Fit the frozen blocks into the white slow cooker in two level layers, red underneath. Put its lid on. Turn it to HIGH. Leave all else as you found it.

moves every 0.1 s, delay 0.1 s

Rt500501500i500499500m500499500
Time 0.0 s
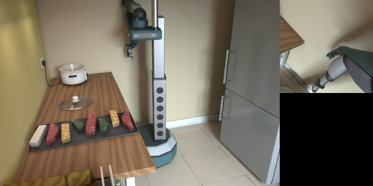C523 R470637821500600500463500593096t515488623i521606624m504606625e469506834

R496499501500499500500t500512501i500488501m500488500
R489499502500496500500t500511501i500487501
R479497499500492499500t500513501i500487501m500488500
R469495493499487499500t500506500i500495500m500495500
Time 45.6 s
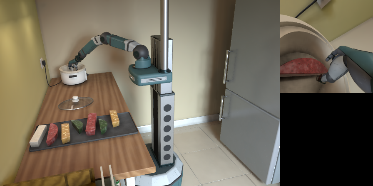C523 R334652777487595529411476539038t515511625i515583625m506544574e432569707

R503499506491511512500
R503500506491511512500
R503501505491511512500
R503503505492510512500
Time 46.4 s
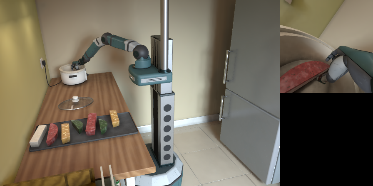C523 R335656780465592516434463566038t515511625i515583625m506544574e433571709

R486501496500498500500
R485500496
R484500496500498500500
R484500496t501499500
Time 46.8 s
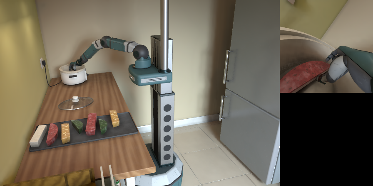C523 R328657779464592515433463565038t515510625i515583625m506544574e431577708

R486500496
R489500497500499500500
R493500498
hold
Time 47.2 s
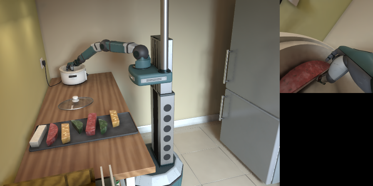C523 R323657777464592514432464564039t515510625i515583625m506544574e429584707

Rt500501500
hold
Rt500502499
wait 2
Rt501502500
R499500500
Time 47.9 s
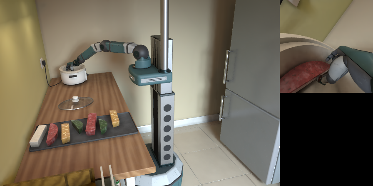C523 R322657777464592514432464563039t514510624i515583625m506544574e429585707

hold
hold
hold
R503494501t502501501
R505486501
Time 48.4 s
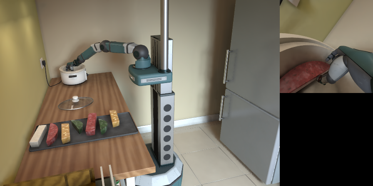C523 R322657777464592514432464563038t514510624i515583625m506544574e429585707

R504473501
R502463500t500499500
R502458495t499499500
R504460487499499500500t499498500i500501500
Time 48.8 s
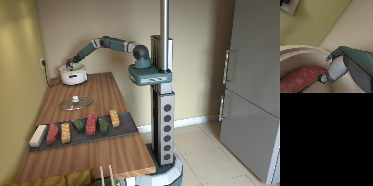C523 R323647777464592515432463563038t516511625i515583625m506544574e430575707

R507473470498498500500
R510489455497497500500
R512500447497496500500i500501500
R512505446497496499500
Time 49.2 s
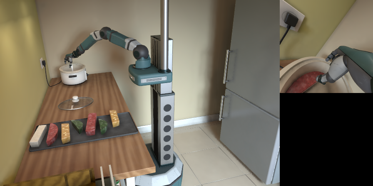C523 R326635765463592512431464562040t515509625i515584625m506544574e433557701

R512506446497495499500
R512506445497495499500
R512506445496495499500
R511506445496495499500
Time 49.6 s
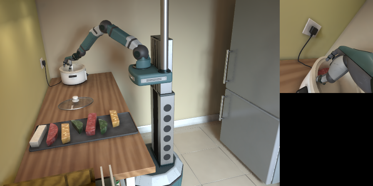C523 R330637745463593506427466559040t515509625i515585625m506544574e435545692

R511506446497495499500
R511506446497494499500
R511505446497494499500
R511505445496494499500
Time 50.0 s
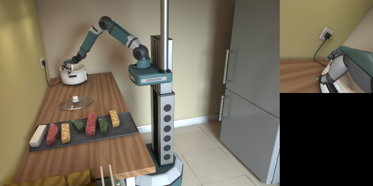C523 R335640719463593498422470554040t515509625i515585625m506544574e436538684

R512505445496494498500
R512506445497493498500
R511505445497493499500
R511506445497493499500
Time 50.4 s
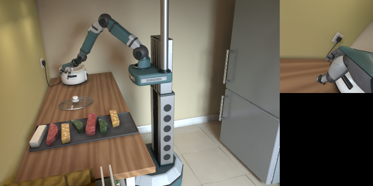C523 R339642696465593491416474548040t515509625i515585625m506544574e437533675

R511505445497492498500
R512505445497492498500
R512505445497492498500
R512506445497492498500
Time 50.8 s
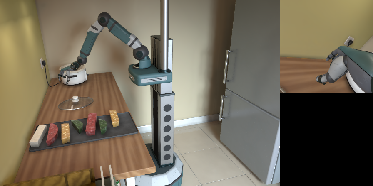C523 R343644675468593484412477541040t515509625i515585625m506544574e438531666

R511506445497492498500
R511505445497492498500
R512505445498491498500
R512505444498491498500
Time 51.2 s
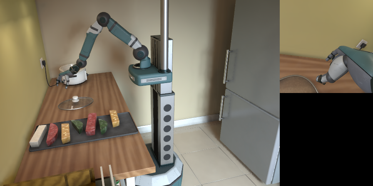C523 R347646652473593477407480531040t515509625i515585625m506544574e438530657

R512505444497491498500
R512505445497492498500
R512506445498491498500
R512506445498491498500
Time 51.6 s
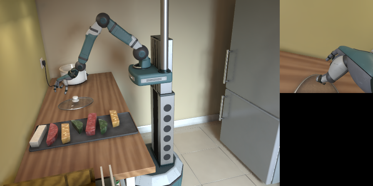C523 R352649625479593470403484518040t515509625i515585625m506544574e438531647

R512505445498492497500
R512504444498492497500
R513505445498492498500
R513506445498492498500
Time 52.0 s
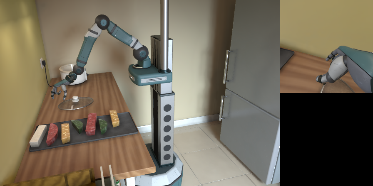C523 R356651605486593466401488507040t515509625i515585625m506544574e438533637

R513505445499492497500
R513505445499492497500
R512505445498493498500
R512505445498493498500
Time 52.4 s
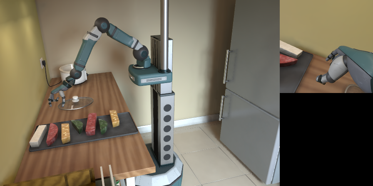C523 R361654579495593463400492494040t515509625i515585625m506544574e439538627

R513505445499493497500
R513505445499493497500
R512505446499494497500
R512505447499494498500
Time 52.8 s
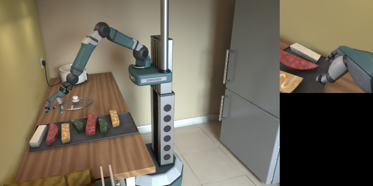C523 R366656555502592461401496484040t515509625i515585625m506544574e440544617

R512505450499495498500
R511504455499495498500
R508503467
R505502480499498499500
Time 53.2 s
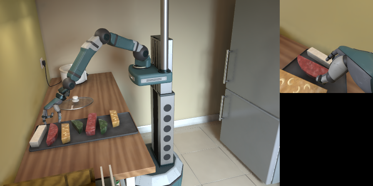C523 R369658536508592461403499477040t515509625i515585625m506544574e441552607

R503500491
hold
R500499500500500500500
hold
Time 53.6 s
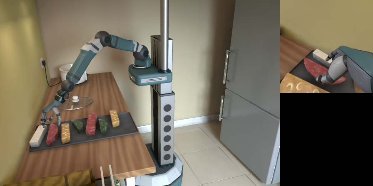C523 R371659528510591461403500475040t515509625i515585625m506544574e442555605

hold
R500505499
R501511498499501500500
R501517498
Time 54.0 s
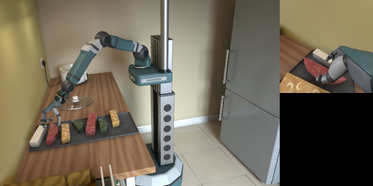C523 R371660528510591461403500475040t515509625i515585625m506544574e442556605

R502519499499501500500
R502516499
R501512500
R501509501500500500500
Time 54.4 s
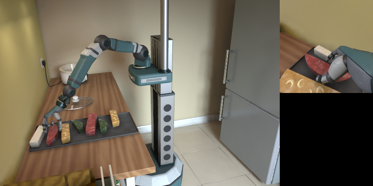C523 R372667527510591459403500475040t515509625i515585625m506544574e440561603

R502507501
R502505501
R502504501
hold
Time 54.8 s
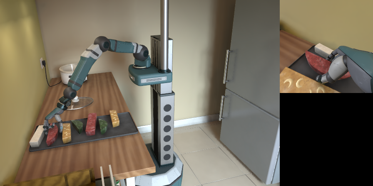C523 R372670527510591459403500475040t515509625i515585625m506544574e440562602

R501501500
Rt500503500i500495500
hold
hold
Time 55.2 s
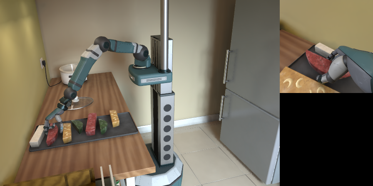C523 R373671527510591459403500475038t515510625i515583625m506544574e440563602

Rt500503500i500502500
Rt500503500
hold
Rt500504500i500501500
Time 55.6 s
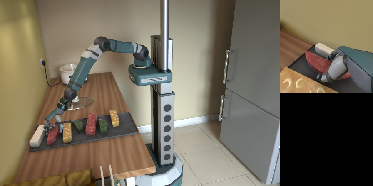C523 R373671527510591459403500475035t515513625i515583626m506544574e440563602

hold
Rt500504500
Rt500504500
Rt500504500
Rt500504500
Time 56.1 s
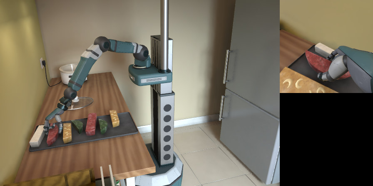C523 R373671527510591459403500475030t515518625i515583625m506544574e440563602

Rt500504500
Rt500500499
Rt501509498i501490499m500500499
Rt501518495i502480497m500500497
Rt502525493i503473495
Rt502525493i502475496m500500497
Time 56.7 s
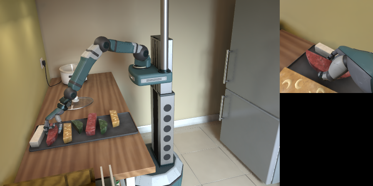C523 R373671527510591459403500475026t515522624i515581625m506544573e440563602

Rt502526493i502474495m500500497
Rm500500497
Rm500500497
hold
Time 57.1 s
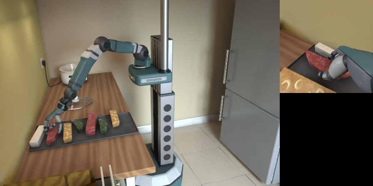C523 R373671527510591459403500475025t515522624i515581625m506544569e440563602

R500499501501499500500m500500497
R500499501503496501500
R501498501506493503500
R502498501509489504500m500500497
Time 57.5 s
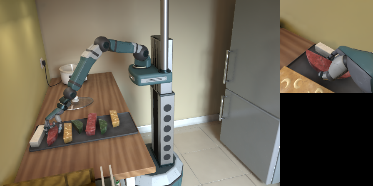C523 R373671527511592462404500473025t515522624i515581625m506544566e440563602

R503498502511487504500
R503498503511486505500
R503495503510486505500m500501499
R502488502508489505500
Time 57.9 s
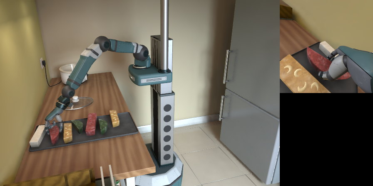C523 R374671529510597480411500454025t515522624i515581625m506544563e440562602

R501477502505492503500
R501464503503496502500
R499456508
R497458522501500501500
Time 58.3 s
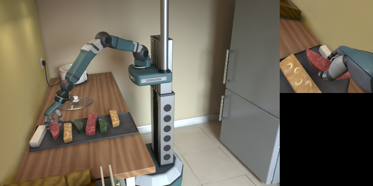C523 R374659530508599488416500445025t515522624i515581625m506545563e442556604

R494466536503500502500
R492476546504500503500
R492483551504501503500
R492485552504501503500
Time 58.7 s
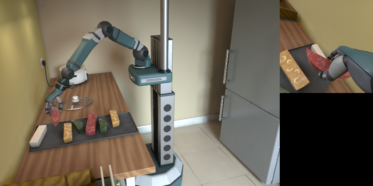C523 R372647546504600492416499446025t515522624i515581625m506545563e445541612

R491485553505501503500
R490485554505501503500
R491486554505501502500
R491486554505502502500
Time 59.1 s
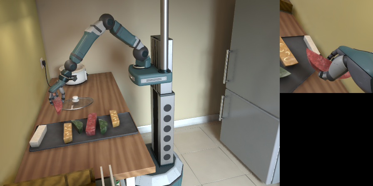C523 R370641569500600498415499447025t515522624i515581625m506545563e447531623

R490485554505502502500
R490485555505502502500
R490485555505502502500
R490485555505503502500
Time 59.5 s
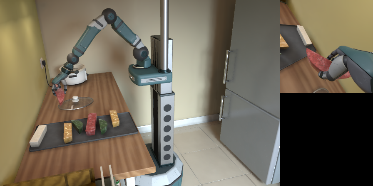C523 R367635592497600505414500450025t515522624i515581625m506545563e450524634

R490485555505503502500
R491486554506503501500
R491487554506503501500
R490488555505503501500
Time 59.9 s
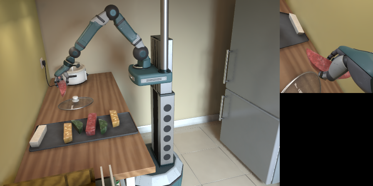C523 R364629615496599513411502454025t515522624i515581625m506545563e454519643

R490488555505504501500
R490488556506504501500
R490489556506503501500
R491491555506503500500
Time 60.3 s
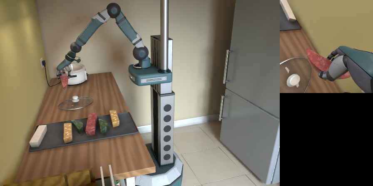C523 R361625635495598520409504458025t515522624i515581625m506545563e456516651

R491491556506504500500
R490491556505504500500
R491493556505503500500
R491494556506503500500
